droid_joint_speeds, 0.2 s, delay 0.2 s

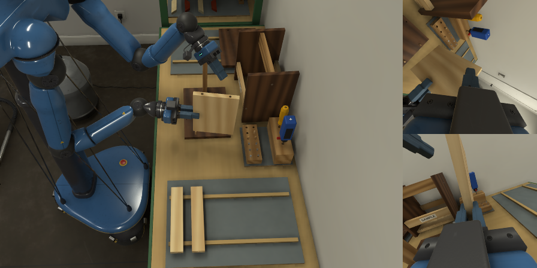R joints -26 -16 121 -66 -37 68, 530 -132 202, 99 -13 -2, -13 -99 -10, 16. L joints -22 36 110 17 -96 77, 626 -75 343, 56 -54 -63, 45 -44 78, 0. Torso joints 715. Base. Camera 527 -1026 1278, 1 59 -80, 100 -2 0

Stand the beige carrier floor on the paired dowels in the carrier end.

[-0.07, -0.06, -0.10, -0.22, 0.09, 0.20, 1.00, -0.03, -0.09, -0.02, -0.06, 0.14, 0.02, 1.00, 0.000, 0.000, 0.000, 0.00]
